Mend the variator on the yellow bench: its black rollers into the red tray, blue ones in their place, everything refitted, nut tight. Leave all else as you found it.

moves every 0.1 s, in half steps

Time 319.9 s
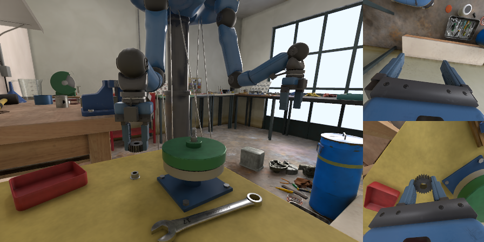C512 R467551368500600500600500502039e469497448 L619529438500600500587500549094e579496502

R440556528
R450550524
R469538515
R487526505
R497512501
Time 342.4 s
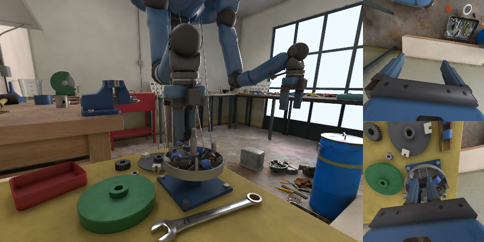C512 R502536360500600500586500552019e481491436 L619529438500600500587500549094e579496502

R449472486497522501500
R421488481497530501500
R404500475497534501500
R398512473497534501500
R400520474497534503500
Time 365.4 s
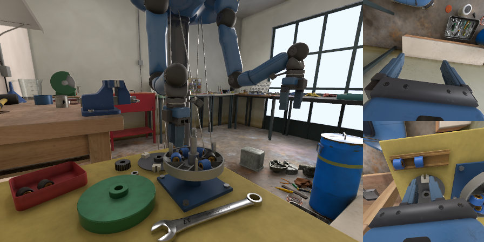C512 R498555394499600500558500418030e472500469 L619529438500600500587500549094e579496502

R555500535501512498500
R532500521
R514500508501502498500
hold
R501500498
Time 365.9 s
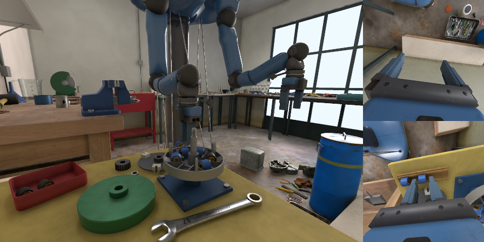C512 R506555399500600500553500415030e471500471 L619529438500600500587500549094e579496502

hold
R500502500
R495508502
R490516502
R493524501
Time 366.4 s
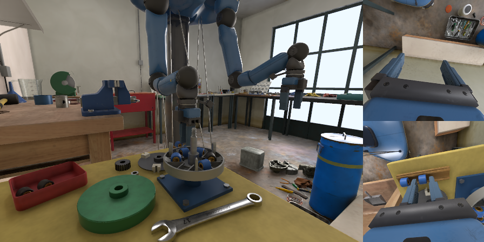C512 R505557399500600500553500415030e471500471 L619529438500600500587500549094e579496502

R497526501
R497522501
R500514500
R500508500
hold
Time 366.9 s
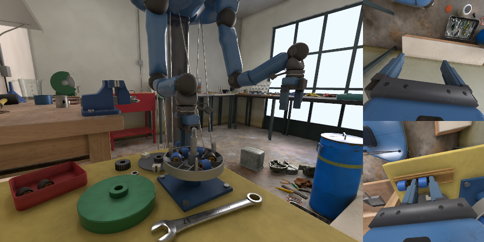C512 R505562399500600500553500415030e471500472 L619529438500600500587500549094e579496502

hold
R500498500500500500470
hold
hold
hold
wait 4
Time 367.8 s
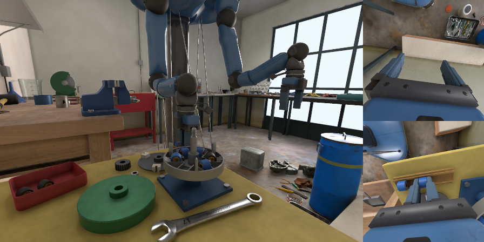C512 R505562399500600500553500415019e471500472 L619529438500600500587500549094e579496502

R500492500
R501480498
R499460487500494500500
R499444471500488500500
R498432449500486500500
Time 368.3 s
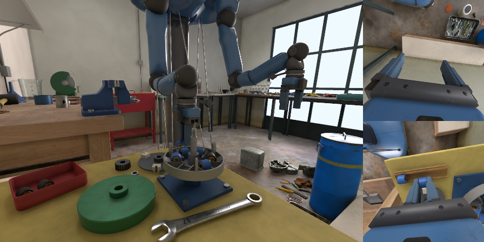C512 R505554396500600500557500418019e472500469 L619529438500600500587500549094e579496502

R497426431500484500500
R499424423501482503500
R499426423499480502500
R499432423498482499500
R497438422495482498500
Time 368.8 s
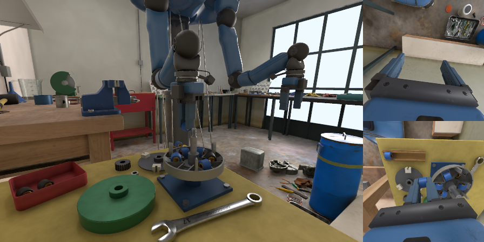C512 R504534376500600499570499428019e479496449 L619529438500600500587500549094e579496502

R498444420492482499500
R499452419494484499500
R498464414501484503500
R497480411507484503500
R498510414505482502500
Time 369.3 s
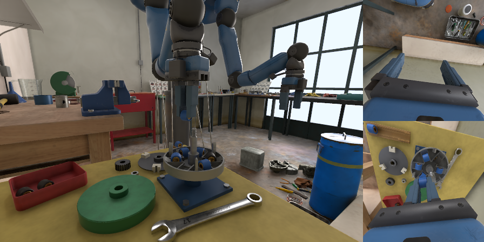C512 R504523355500600498580499440019e483486427 L619529438500600500587500549094e579496502

R499538423502482501500
R497558453500484500500
R499568482498486499500
R501566498
R501558503498498499500
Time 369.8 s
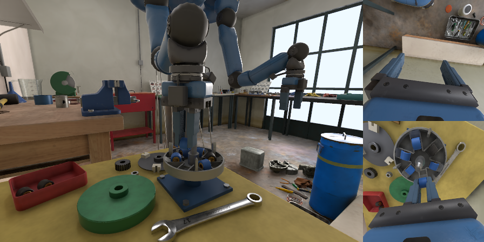C512 R503538341500600500588501452019e484480418 L619529438500600500587500549094e579496502

R499546502
R500532500
R500516500
hold
hold
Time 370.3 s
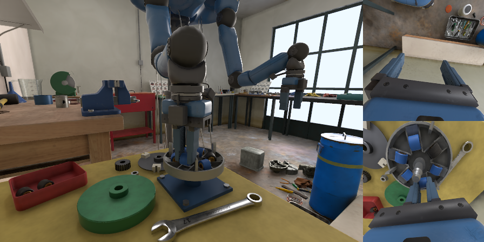C512 R503545341500600500588500452019e484481418 L619529438500600500587500549094e579496502

hold
hold
R499502502
R500506500
R500510500
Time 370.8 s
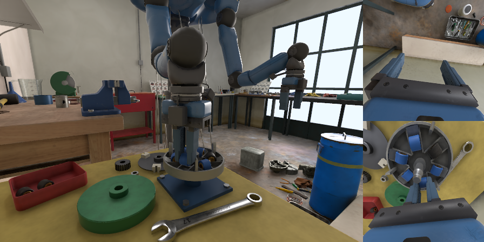C512 R503546341500600500588500452019e484481418 L619529438500600500587500549094e579496502

R500512500
R499514502
R499512502
R500506500
hold
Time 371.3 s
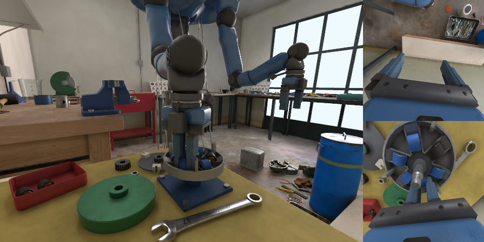C512 R503549341500600500588500452019e484480418 L619529438500600500587500549094e579496502

hold
hold
R500500500500500500510
R500500500500500500505
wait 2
R501490498
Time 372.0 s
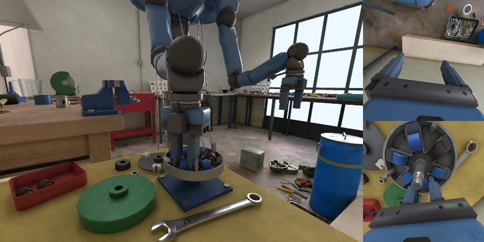C512 R503549341500600500588500452024e484480418 L619529438500600500587500549094e579496502

R500478500
R500464500
R500450500
R501444503500508500500
R501448503500522500500
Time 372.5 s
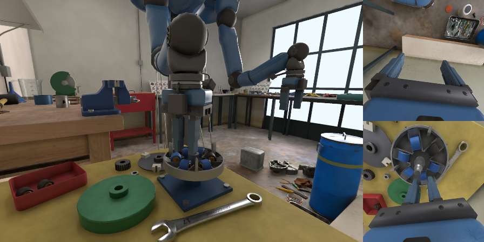C512 R503538341500600500587500450024e484481419 L619529438500600500587500549094e579496502

R503452503500532500500
R505454502500536500500
R512462507500536500500
R521474511500536500500
R529486519502536501500
